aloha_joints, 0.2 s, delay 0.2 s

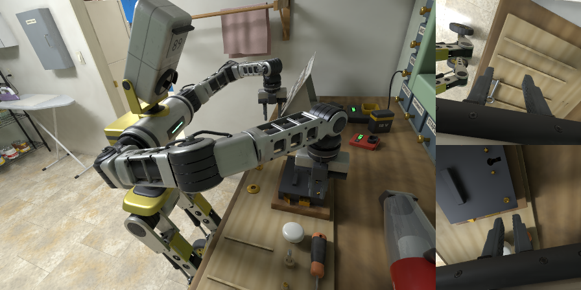R joints 109 17 -107 64 -69 88 142, 545 -103 100, 0 0 -100, 99 -13 0, 15. L joints 110 70 -95 112 -78 100 -41, 384 314 111, 0 0 -100, 100 10 0, 45. Torso joints 379. Base. Camera 491 -573 539, -33 79 -52, 94 31 -14
[1.924, 1.215, -1.653, 1.958, -1.361, 1.752, -0.718, 0.41, 1.898, 0.298, -1.861, 1.124, -1.208, 1.541, 2.473, 0.13, 0.379, 0.000, 0.000, 0.000]

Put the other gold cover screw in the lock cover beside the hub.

[1.925, 1.215, -1.653, 1.958, -1.361, 1.752, -0.717, 0.41, 1.906, 0.494, -1.834, 1.303, -1.262, 1.554, 1.683, 0.21, 0.379, 0.000, 0.000, 0.000]
